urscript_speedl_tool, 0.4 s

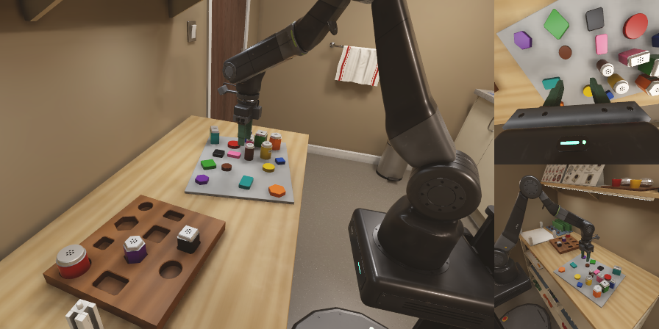R 21 371 818, 0 100 -1, 33 1 94, 51. Camera 497, 4 50 87, 100 -8 0

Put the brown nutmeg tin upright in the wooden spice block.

speedl(in_tool([0.007, 0.173, 0.040, 0.02, 0.02, -0.02]), a=5)
rq_move(137)
